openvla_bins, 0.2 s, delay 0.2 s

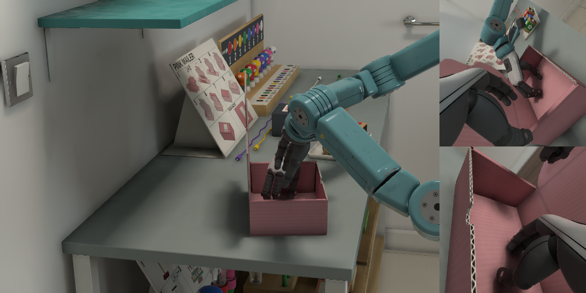R 146 126 1677, 2 95 30, -68 24 -70, 33, tips 15 25 124, 21 72 125, 4 74 125. L 133 54 1496, -27 86 44, 0 46 -89, 54, tips 15 -12 124, 21 -82 125, 4 -82 125. Base. Camera 653, -3 -95 -30

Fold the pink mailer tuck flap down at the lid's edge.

128 128 128 128 128 128 97 127 126 129 128 130 128 128 128 128 122 117 119 149 129 108 145 128 128 128 128 128 128 128 128 128 128 128 128
